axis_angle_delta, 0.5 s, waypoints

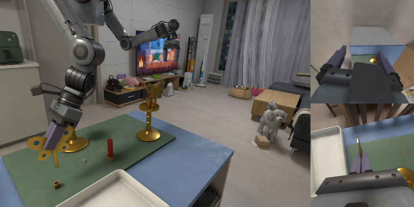R 109 -764 160, -37 -39 -84, -72 69 0, 6. L 536 -19 332, -2 -17 -98, 61 -78 12, 94. Base. Camera 379 -1208 456, 6 94 -34, 100 -4 5

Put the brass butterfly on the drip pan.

right position: -0.9 11.9 10.7; rotation: 0.39 0.03 -0.92 1.1; gripper: 0.0
left position: 0.0 0.0 0.0
base: 0.0 0.0 0.0
